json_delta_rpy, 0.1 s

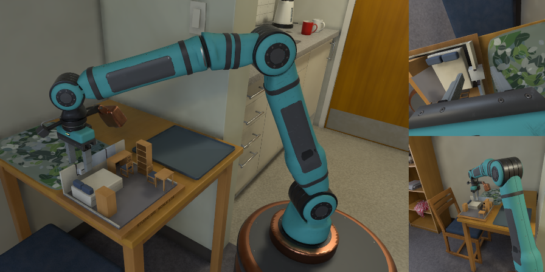R 504 652 844, 0 0 -100, 98 20 0, 61. Camera -316 978 1395, 61 -63 -48, -70 -72 5

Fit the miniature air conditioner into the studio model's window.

{"arm": {"position": {"x": -0.1, "y": -0.1, "z": 21.8}, "grip": 0.82}}
